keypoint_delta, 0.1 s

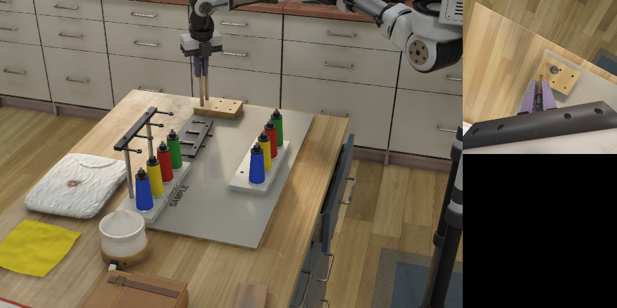R -98 752 1689, -6 98 16, 93 0 37, 11. Base. Camera 897, -1 52 85, 100 1 0

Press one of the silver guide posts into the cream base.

R500500500510500504490500496 B500500500
